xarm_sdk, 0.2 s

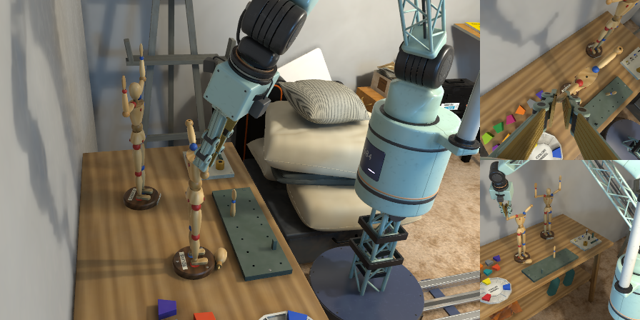R 814 335 413, 26 -28 -92, -73 -68 0, 14. Camera 999 1130 889, -27 -82 -50, -96 28 7
arm.set_servo_cartesian([814.3, 334.8, 413.0, -179.9, -22.5, -47.0])
arm.set_gripper_position(65)

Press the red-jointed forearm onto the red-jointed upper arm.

arm.set_servo_cartesian([813.6, 335.9, 415.1, -179.9, -22.5, -46.5])
arm.set_gripper_position(149)
